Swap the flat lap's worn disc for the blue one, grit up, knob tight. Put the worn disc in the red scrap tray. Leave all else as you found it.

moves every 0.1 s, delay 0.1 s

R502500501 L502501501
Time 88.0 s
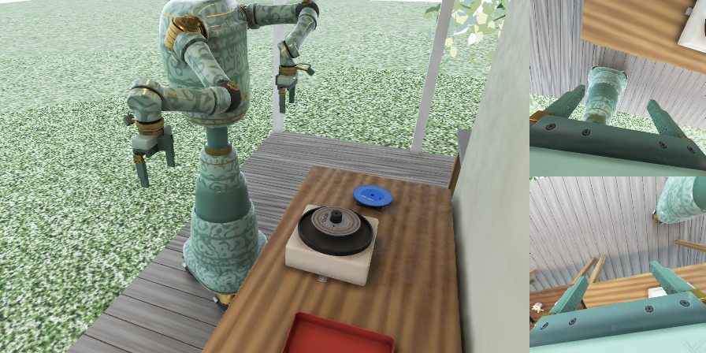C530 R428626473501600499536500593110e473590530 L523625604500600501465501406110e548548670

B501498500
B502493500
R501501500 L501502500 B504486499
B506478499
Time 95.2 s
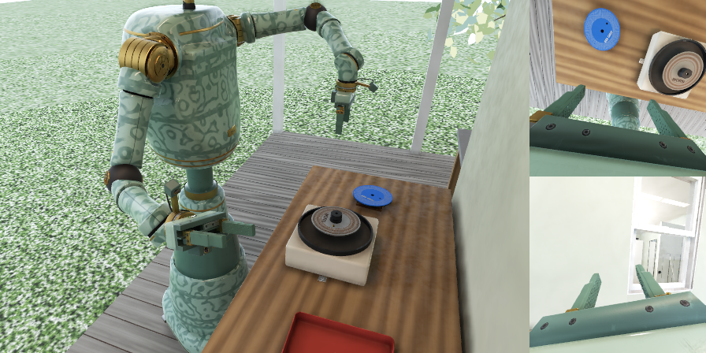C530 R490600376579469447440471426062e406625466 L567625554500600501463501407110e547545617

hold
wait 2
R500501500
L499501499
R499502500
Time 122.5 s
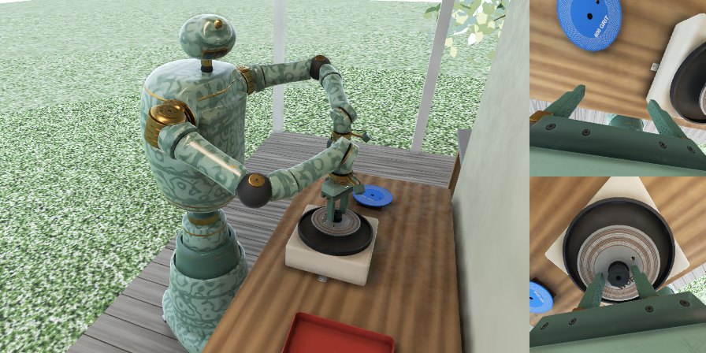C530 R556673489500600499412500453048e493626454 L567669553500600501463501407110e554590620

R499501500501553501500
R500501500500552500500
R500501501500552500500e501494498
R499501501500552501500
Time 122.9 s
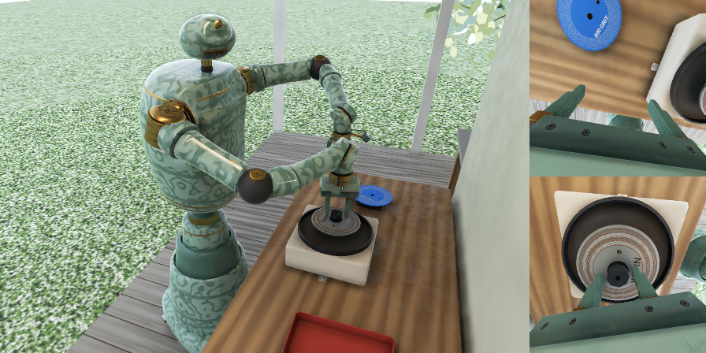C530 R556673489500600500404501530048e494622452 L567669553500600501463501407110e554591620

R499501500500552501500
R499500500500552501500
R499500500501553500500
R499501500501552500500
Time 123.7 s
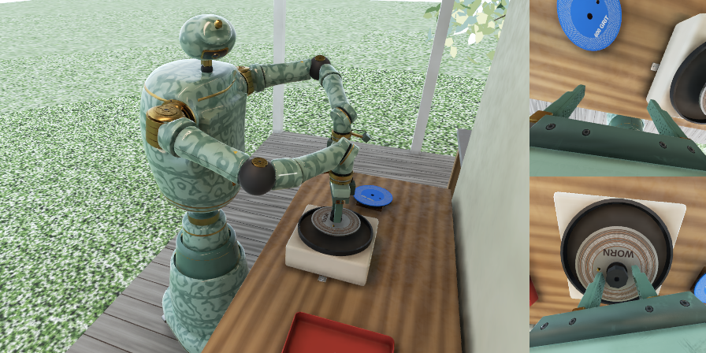C530 R556673489500600500530500596048e495614451 L568669553500600501463501407110e554591620

R499500500500530500500
R499501500500511500500
R500501500
R500501500500500500460
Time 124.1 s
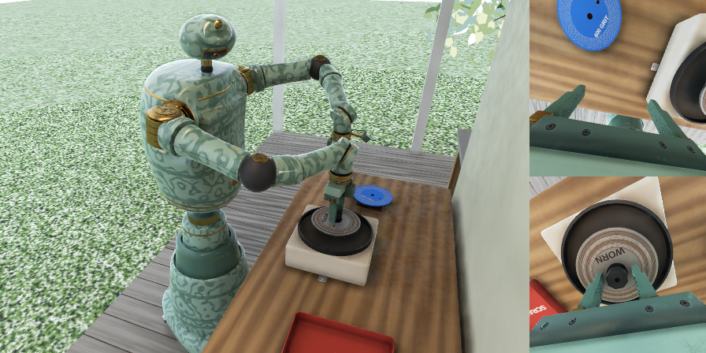C530 R556673489500600500554500584048e495612451 L567669553500600501463501407110e554591620

R500500500500500500460
R499500500500500500463
hold
R500500501501496500500
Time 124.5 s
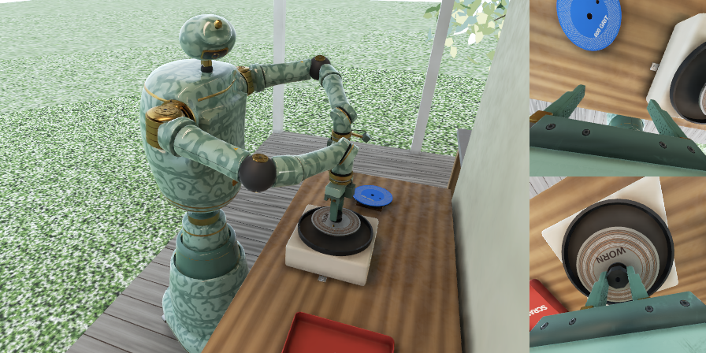C530 R556673488500600499555501584032e495612451 L568669553500600501463501407110e554591620

R500500501501478500500
R500500501501458499500
R500500501501449499500
R500500502501448499500
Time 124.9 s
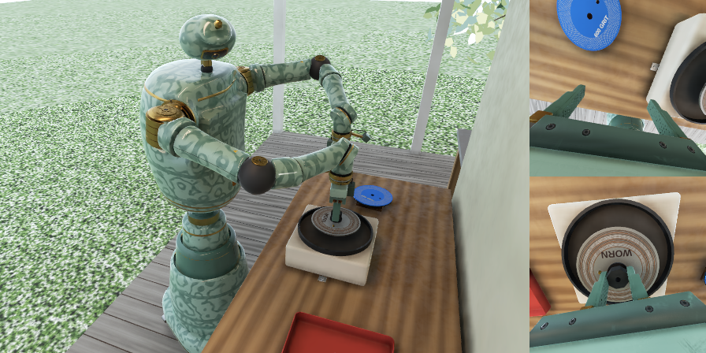C530 R556673488500600499506501600032e495615451 L567669553500600501463501407110e554591620

R501500502501447499500
R501500502501447499500e498513503
R501500502501447499500
R501500502501447499500
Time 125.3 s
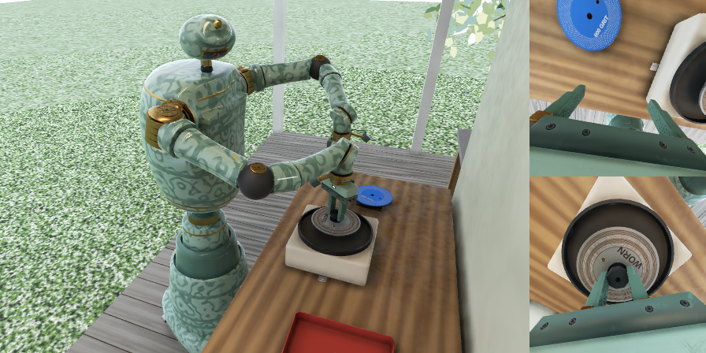C530 R556673488499600499434500575032e494620452 L567669553500600501463501407110e554590620

R500499503501447499500
R500499503501447499500
R500499503501447499500
R500499503501447499500
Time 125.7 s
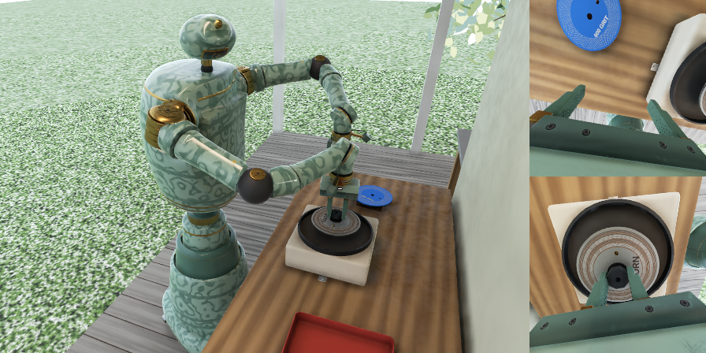C530 R556673488500600499400500507032e494623453 L568669553500600501463501407110e554590620

R500499503501447499500
R500499503501448499500
R500499503501447499500
R499499503501447499500e498512504
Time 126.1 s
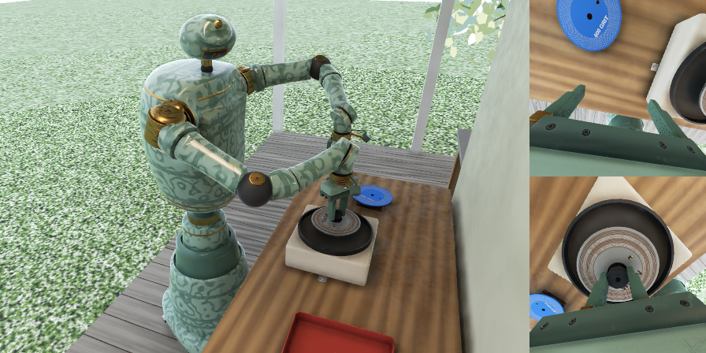C530 R556673488500600499425499434032e493626454 L568669553500600501463501407110e554590620

R499499502501447499500
R499499502501446499500
R499499502501446499500
R499499502501448499500
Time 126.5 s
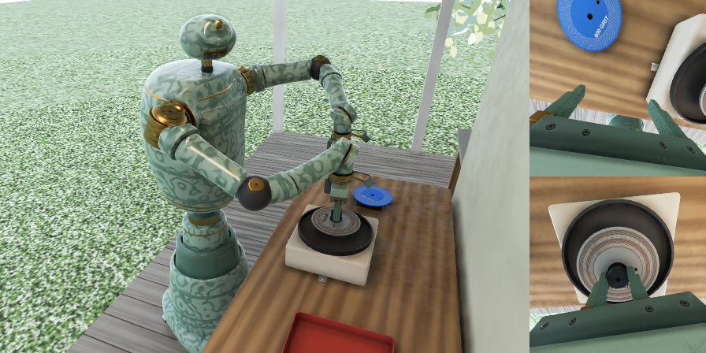C530 R556673488500600499493499400032e493630456 L568669553500600501463501407110e554591620

R499499501501447499500
R499499501501447499500
R499499501501447499500e498509506
R499499501501451499500
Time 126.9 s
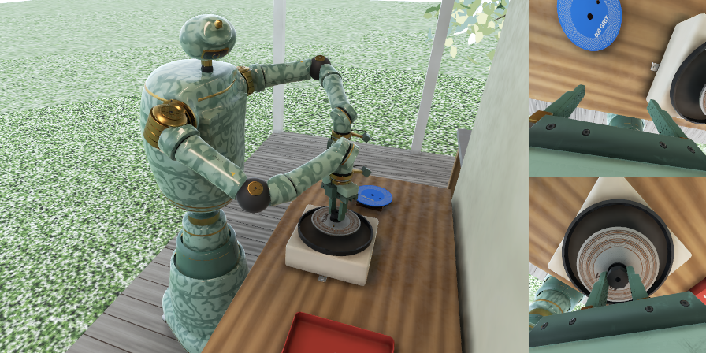C530 R556673489500600499566500425032e492634459 L568669553500600501463501407110e554590620

R499499500501469499500
hold
hold
R500499500501500500500
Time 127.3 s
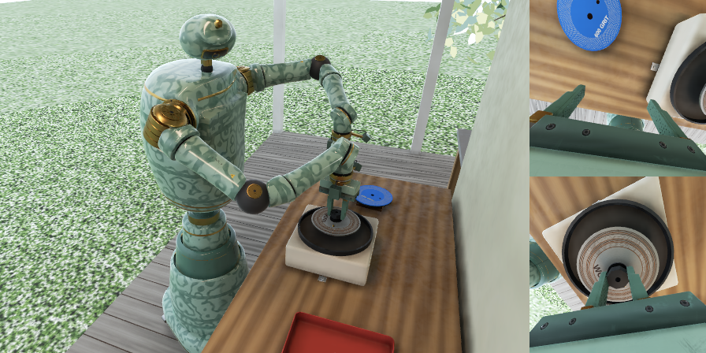C530 R556673489500600500584500446032e492635459 L567669553500600501463501407110e554590620

hold
hold
R499499500501500500516
hold
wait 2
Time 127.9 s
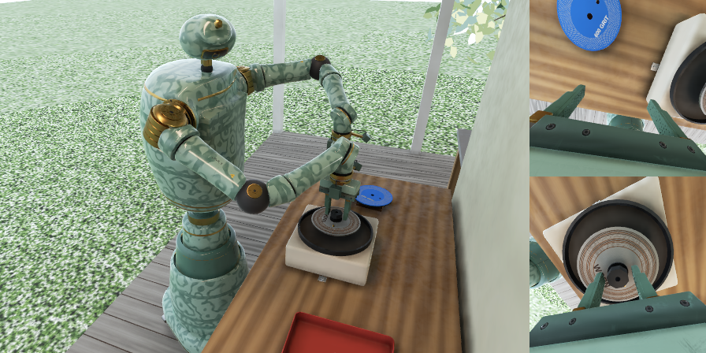C530 R556673489500600500584500446048e492635459 L567669553500600501463501407110e554590620

R500501500500504500500
R500501500500522500500
R500501500500541500500
R499501500500551500500
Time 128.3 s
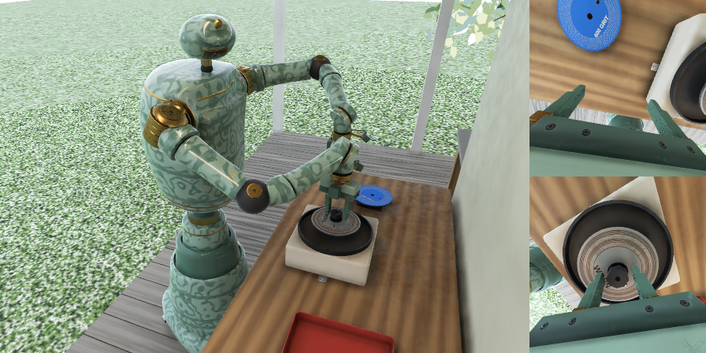C530 R556673489500600500570500429048e492633458 L568669553500600501463501407110e554590620

R499501500500552500500
R499500501501552501500e501494496
R500500501501552501500
R500501500500552501500
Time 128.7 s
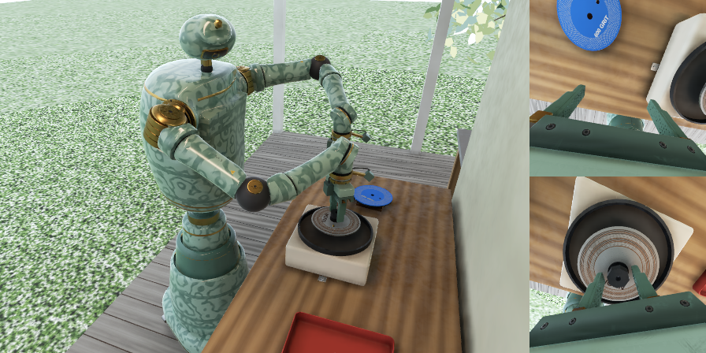C530 R556673489500600500499500400048e493630456 L567669553500600501463501407110e554591620

R499501500500552500500
R499501500500553500500
R499501500500552501500
R500501500500552501500
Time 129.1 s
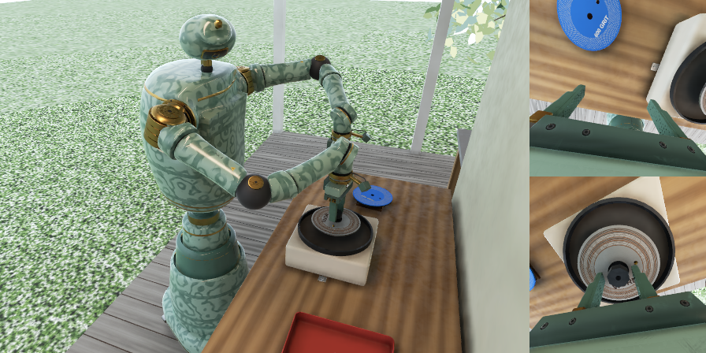C530 R556673489500600500429500430048e493626454 L567669553500600501463501407110e554590620

R500501501500552500500
R499500501501552500500
R499500500501553500500
R499501500500553501500e501494498
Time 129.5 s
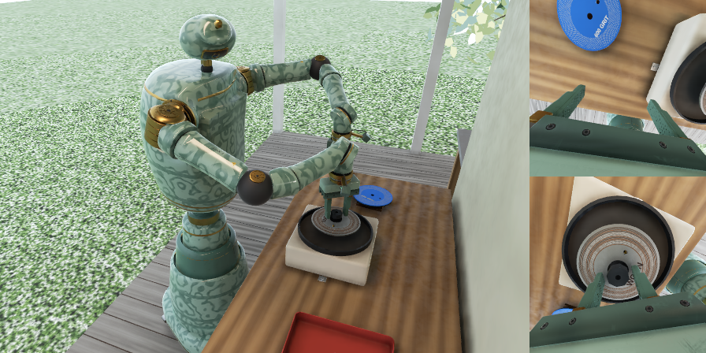C530 R556673489500600500400500500048e494623453 L567669553500600501463501407110e554590620

R499501500500553501500
R500501501500552501500
R500500500500552500500
R499500500500552500500
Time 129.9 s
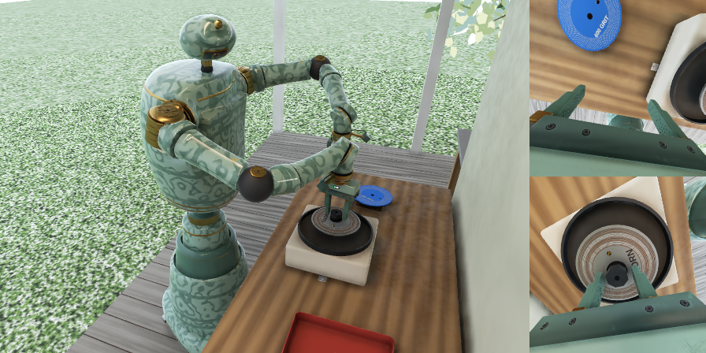C530 R556673489500600499430500571048e495619452 L568669553500600501463501407110e554591620

R499501500501552501500
R499501500501552501500
R499501500500553500500
R499500501500553500500
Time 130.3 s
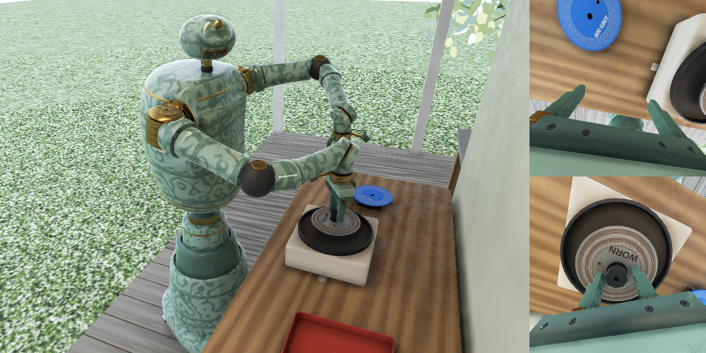C530 R556673489500600500500500600048e495615451 L568669553500600501463501407110e554591620

R499501501500549500500
R500501500500530500500
hold
hold
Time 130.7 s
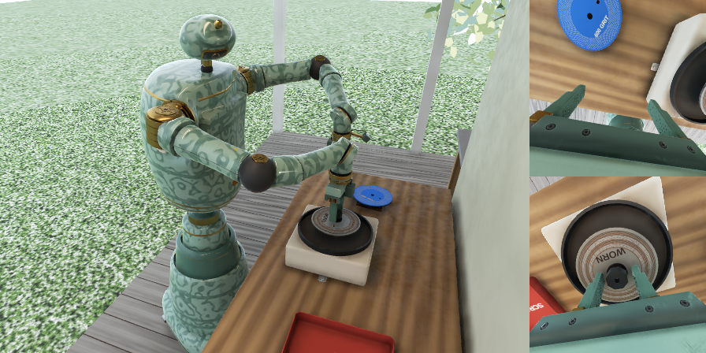C530 R556673489500600500554500584048e495612451 L568669553500600501463501407110e554591620

R499500500500500500460
R499500500500500500460
R500500501501500500467
hold
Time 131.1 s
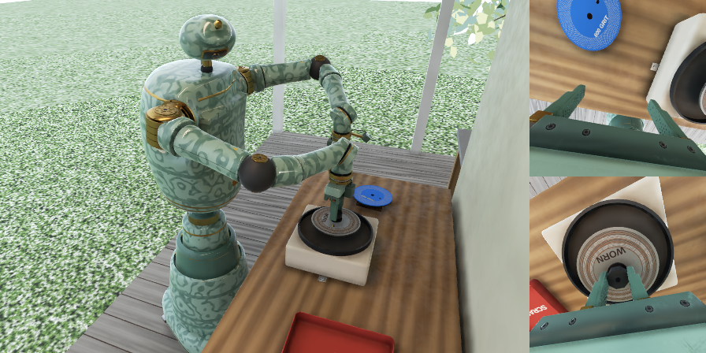C530 R556673488500600500554500584032e495612451 L567669553500600501463501407110e554591620

R500500501501496500500
R500500501501478500500
R500500501500459500500
R501500502500450499500
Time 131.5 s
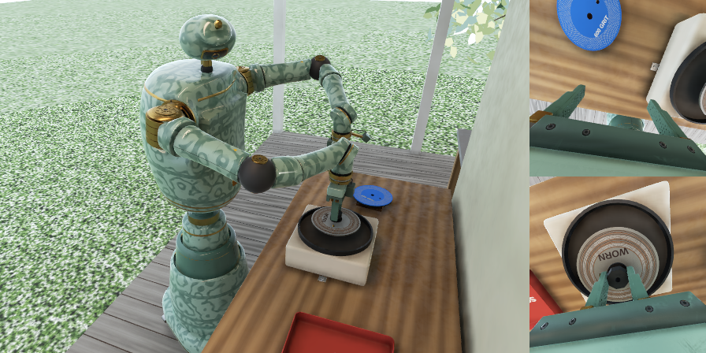C530 R556673488500600499526501597032e495614451 L567669553500600501463501407110e554591620

R501500502501448499500
R501500502501448499500
R501500502500448499500
R501500502500447499500
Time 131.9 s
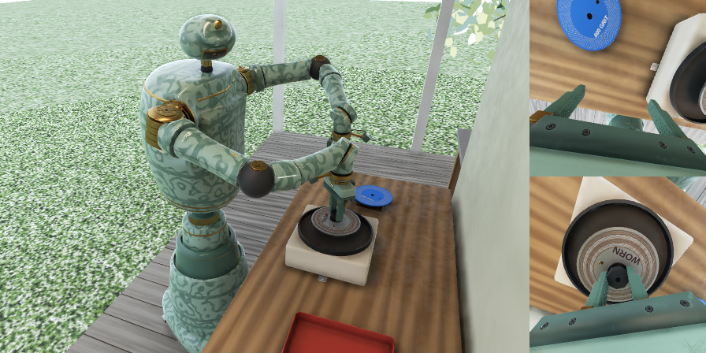C530 R556673488499600499452500587032e495618451 L567669553500600501463501407110e554591620

R501500503501447499500e498513503
R501500503501447499500
R501500503501447499500
R500500503501447499500
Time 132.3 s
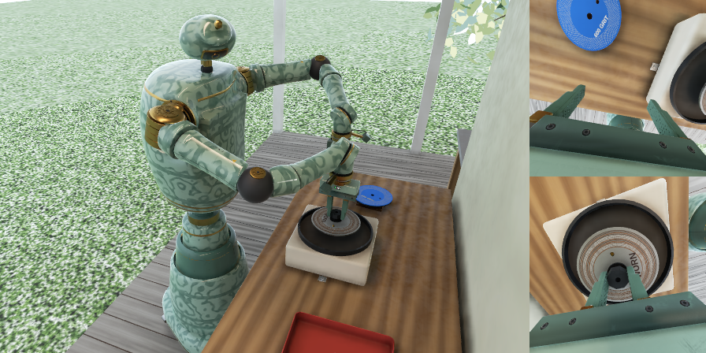C530 R556673488499600499404500528032e494622453 L567669553500600501463501407110e554591620

R500499503501447499500
R500499503501447499500
R500499503501448499500
R500499503501448499500
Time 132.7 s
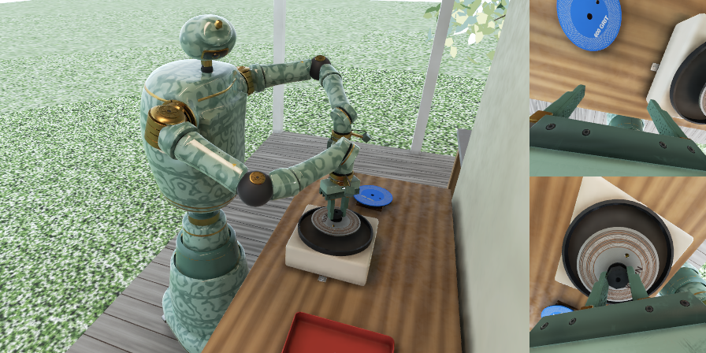C530 R556673488499600499412499453032e494625454 L568669553500600501463501407110e554591620

R499499503501447499500
R499499503501447499500
R499499503501447499500e498511505
R499499502501448499500
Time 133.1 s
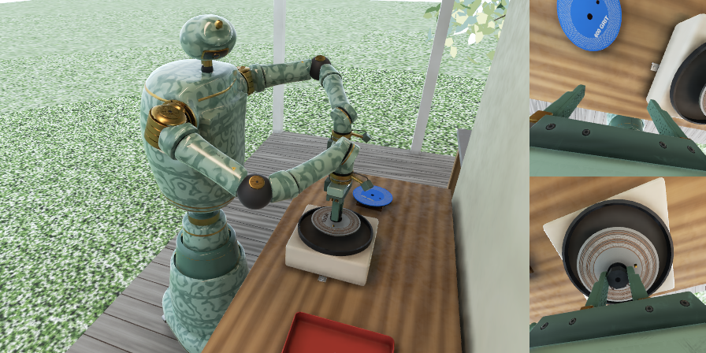C530 R556673488500600499470499404032e493629456 L568669553500600501463501407110e554591620

R499499502501447499500
R499499502501447499500
R499499501501447499500
R499499501501448499500
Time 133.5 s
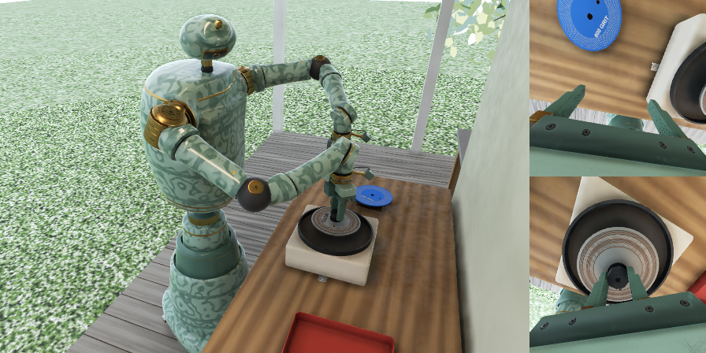C530 R556673489500600499547499412032e493633458 L568669553500600501463501407110e554591620

R499499501501452499500e498508505
R499498500501470500500
R499499500500489500500
R500498500
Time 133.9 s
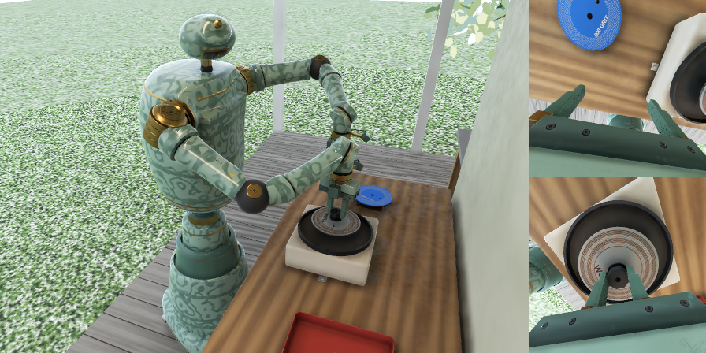C530 R556672489500600500582500442032e492634459 L567669553500600501463501407110e554590620

R500498500
hold
R499500500
hold
hold
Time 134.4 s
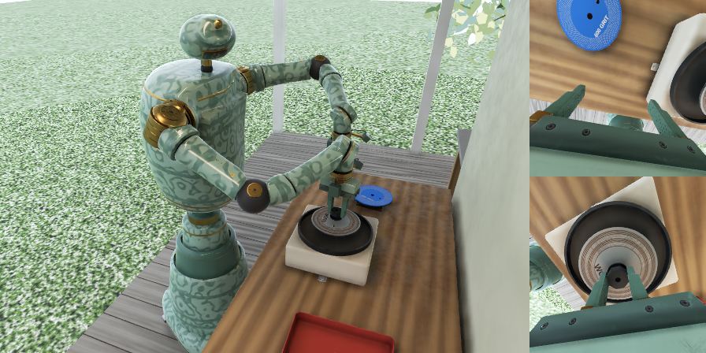C530 R556672489500600500582500442032e492634459 L567669553500600501463501407110e554591620

R500496500
R499490500
R498486498500501500500
R496484495500503500500
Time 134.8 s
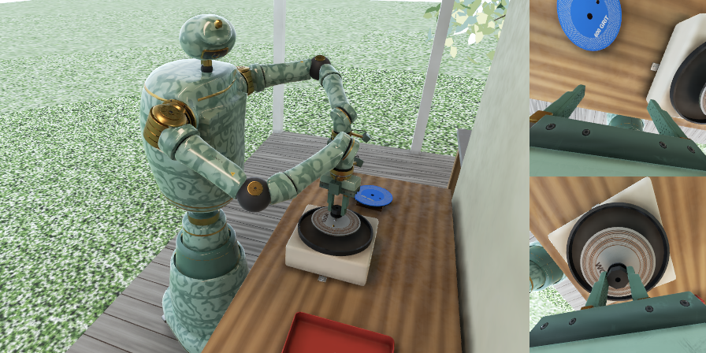C530 R556668488500600500581500442032e493631457 L568669553500600501463501407110e554590620

R489489487500509500500
R482496479500514501500
R478501473500517501500
R477503471500519501500
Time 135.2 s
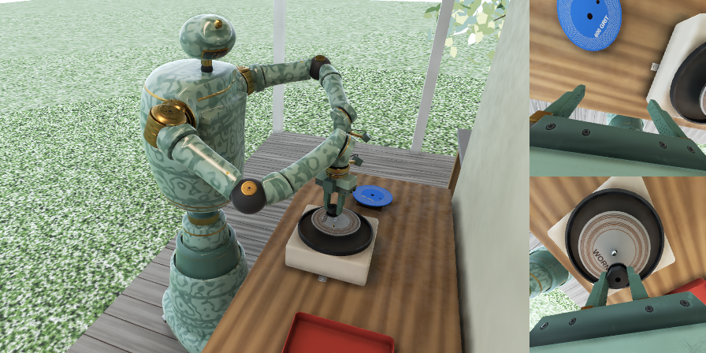C530 R549665480500600500569500428032e488629448 L567669553500600501463501407110e554591620

R477504471500520501500
R477503470500520500500e474500475
R476503470500519500500
R477504471500519501500
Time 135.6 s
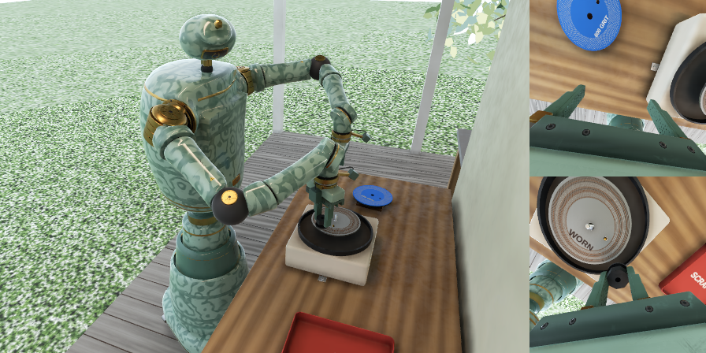C530 R539666467501600500545500411032e476629437 L567669553500600501463501407110e554591620

R478506472500519501500
R480511475500519500500
R483519479500519500500
R486527483500519500500
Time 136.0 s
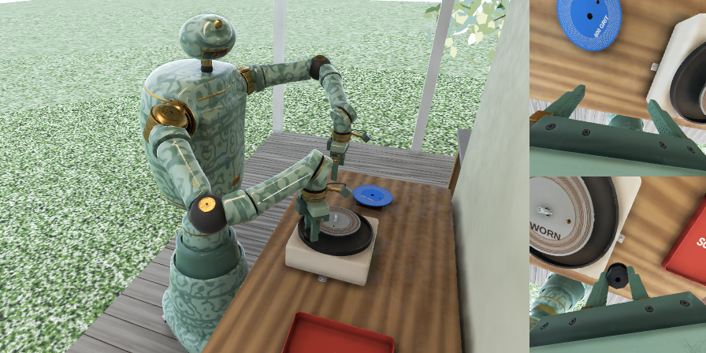C530 R531670457500600500517500402032e465629430 L567669553500600501463501407110e554591620

R488531485500519500500
R488532485500519500500
R489534486500518500500
R490536488500515500500
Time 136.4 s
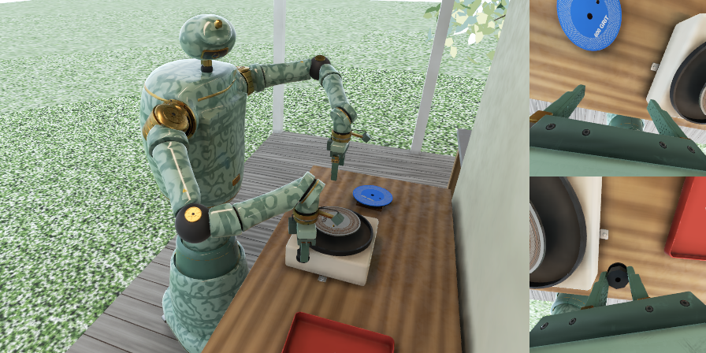C530 R526684450500600500489500401032e457635429 L567669553500600501463501407110e554591620

R494542493500510500500
R497546497500505500500
R499542499
R499531500e496516510
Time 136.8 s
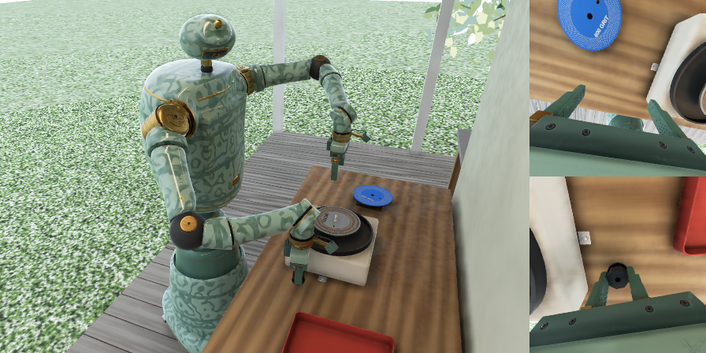C530 R524702448499600500479500402032e454643432 L568669553500600501463501407110e554591620

R500519501
R500510501500500499530
R500505501
hold
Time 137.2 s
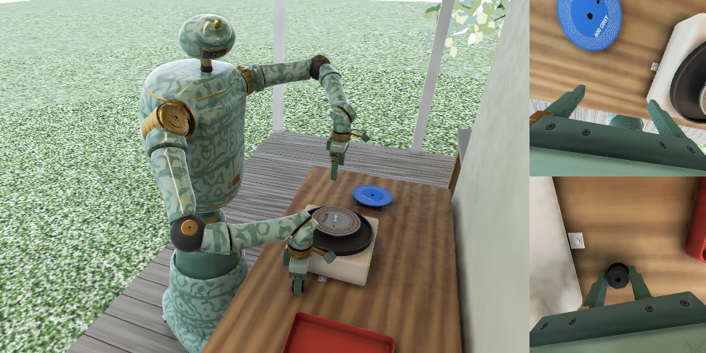C530 R524707448500600500479500402053e453645434 L567669554500600501463501407110e554590620

R500501500
hold
hold
hold
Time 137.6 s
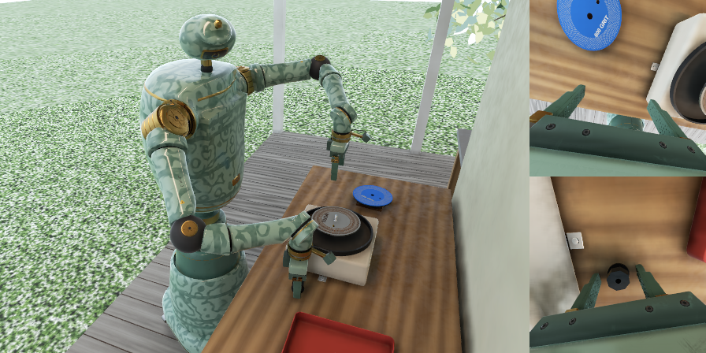C530 R524708448500600500479500402062e453646435 L567669553500600501463501407110e554590620

R500491500
R500481500
R500474502504502498500
R500473504508504495500
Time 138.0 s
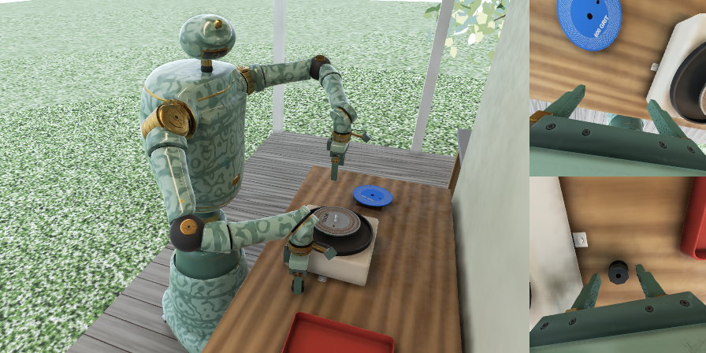C530 R524701448501600502478503402062e452643432 L568669553500600501463501407110e554590620

R502476505511506493500
R502480506514507492500
R502481507515507491500
R502481506515506491500
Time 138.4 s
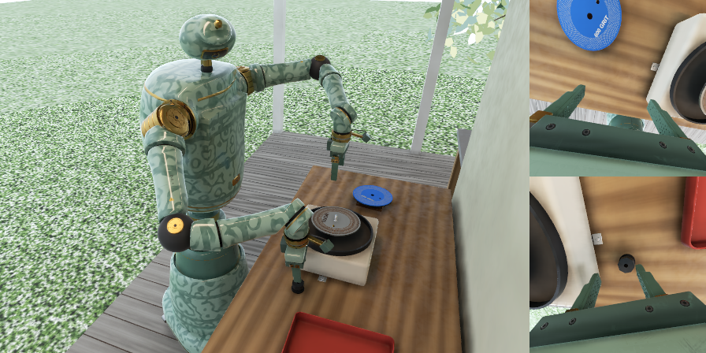C530 R525691451515597520471524407062e445640428 L567669553500600501463501407110e554591620

R502481506514506491500
R503480506515507491500
R503480506515507492500
R502480506515507491500
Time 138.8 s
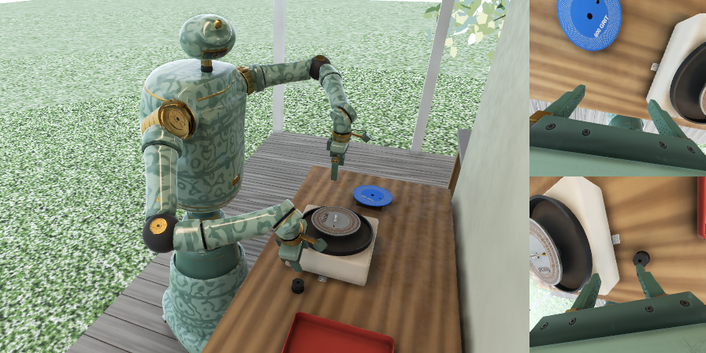C530 R526682453530587538466547418062e438639426 L567669553500600501463501407110e554591620

R502480507514507491500
R502481507514507491500
R503483510515507491500
R503486513515507491500
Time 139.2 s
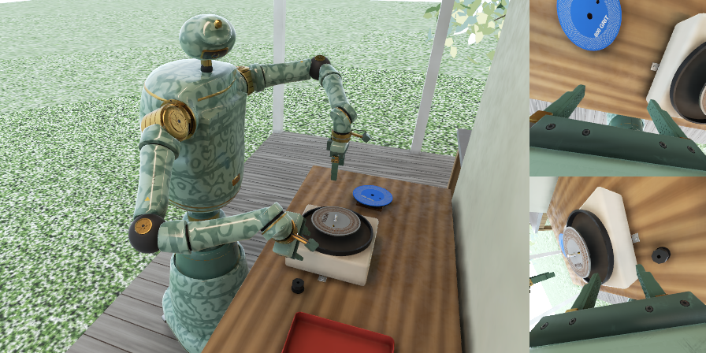C530 R528673457546572551467568435062e430639426 L567669553500600501463501407110e554591620

R503488516514506491500
R503490518514507491500
R503490518515507491500
R503491517515507491500
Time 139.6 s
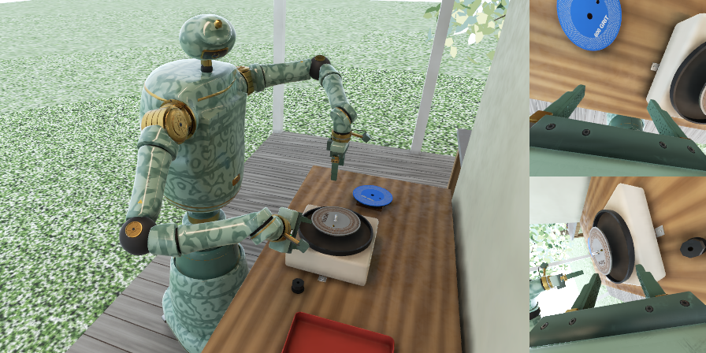C530 R529668464560553559471584454062e424643429 L567669553500600501463501407110e554591620

R505494516514507491500
R506498514514507491500
R508503511515507491500
R509508508514507491500
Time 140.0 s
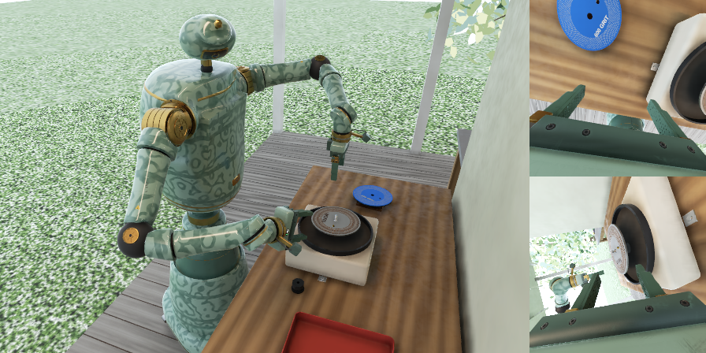C530 R532667470572531562480595476062e420653438 L567669553500600501463501407110e554590620

R508509505511505493500
R506507504508504495500
hold
R500502501501501499500
